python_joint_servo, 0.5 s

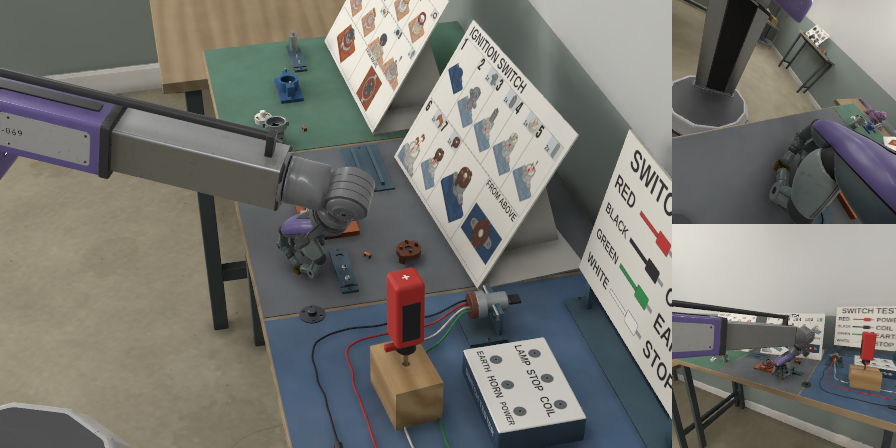R joints 0 79 242 23 -108 -141, 664 57 0, 1 0 -100, -79 61 -1, 0, tips 18 37 104, 20 57 103, 6 33 81, -8 30 73, -17 31 64. Torso joints 697. Base. Camera 1029 -1370 1153, -17 79 -58, 98 19 -3
arm.servo_j([-0.001, 1.382, 0.242, 0.396, -1.886, -2.458])
arm.gripper.move(0.000)
arm.move_thumb(0.018, 0.037, 0.104)
arm.move_index(0.020, 0.057, 0.103)
arm.move_middle(0.006, 0.033, 0.081)
arm.move_ring(-0.008, 0.030, 0.073)
arm.move_little(-0.017, 0.031, 0.064)
torso.move(0.697)
base.move(0.000, 0.000, 0.000)

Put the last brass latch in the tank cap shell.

arm.servo_j([0.000, 1.401, 0.238, 0.410, -1.894, -2.426])
arm.move_thumb(0.018, 0.039, 0.102)
arm.move_index(0.020, 0.053, 0.101)
arm.move_middle(0.007, 0.032, 0.074)
arm.move_ring(-0.008, 0.029, 0.067)
arm.move_little(-0.016, 0.031, 0.060)
